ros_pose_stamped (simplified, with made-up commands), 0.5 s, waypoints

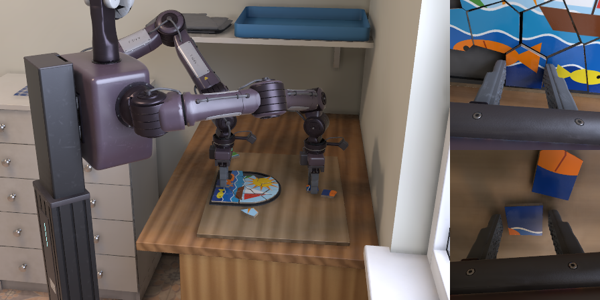R 613 -246 29, 0 0 -100, -54 -84 0, 51. L 390 -75 39, 0 0 -100, -62 -79 0, 42. Base. Camera -543 -1526 883, 50 77 -39, 84 -54 0
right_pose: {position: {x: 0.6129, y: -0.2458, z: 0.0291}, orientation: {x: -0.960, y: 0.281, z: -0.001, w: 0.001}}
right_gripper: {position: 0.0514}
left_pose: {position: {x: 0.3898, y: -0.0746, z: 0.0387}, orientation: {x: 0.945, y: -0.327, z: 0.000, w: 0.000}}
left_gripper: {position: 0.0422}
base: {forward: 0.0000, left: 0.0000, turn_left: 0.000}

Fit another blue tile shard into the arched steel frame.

right_pose: {position: {x: 0.6126, y: -0.2459, z: 0.0296}, orientation: {x: -0.961, y: 0.277, z: 0.002, w: 0.001}}
right_gripper: {position: 0.0274}
left_pose: {position: {x: 0.3892, y: -0.0744, z: 0.0386}, orientation: {x: 0.946, y: -0.325, z: 0.001, w: 0.000}}
left_gripper: {position: 0.0572}
base: {forward: -0.0001, left: 0.0001, turn_left: 0.000}
